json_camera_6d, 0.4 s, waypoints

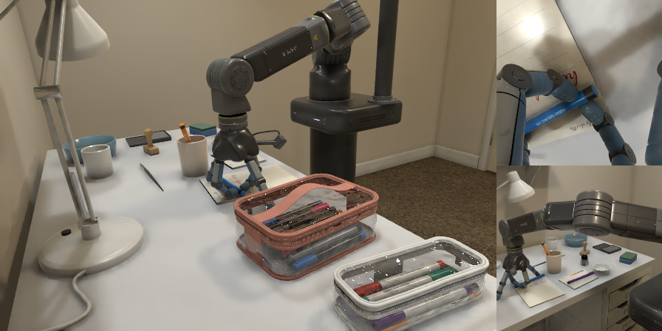R -21 62 776, 6 94 35, -75 27 -60, 10, tips 0 -13 131, 101 0 140, 0 12 131, -108 0 135. Camera 329, -6 -94 -34
{"arm": {"position": [-0.021, 0.062, 0.776], "rotation": [0.657, 0.225, -0.720, -0.752, 0.270, -0.601], "gripper": 0.010, "thumb": [0.000, -0.013, 0.131], "index": [0.101, 0.000, 0.140], "middle": [0.000, 0.012, 0.131], "ring": [-0.108, 0.000, 0.135]}}

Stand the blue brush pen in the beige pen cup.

{"arm": {"position": [-0.022, 0.044, 0.769], "rotation": [0.655, 0.218, -0.723, -0.753, 0.273, -0.599], "gripper": 0.000, "thumb": [0.000, -0.011, 0.130], "index": [0.098, 0.000, 0.142], "middle": [0.000, 0.008, 0.129], "ring": [-0.100, 0.000, 0.140]}}
